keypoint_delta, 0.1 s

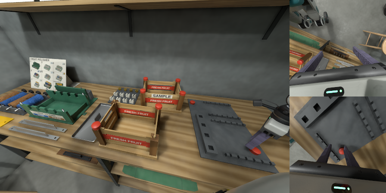R 513 451 237, 0 100 0, 84 0 54, 52. L -463 229 77, 0 100 0, -94 0 -34, 128. Base. Camera 527, 0 60 80, 100 0 0

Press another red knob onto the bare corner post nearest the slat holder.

R529510489502500500502500500 L500500500 B500500500
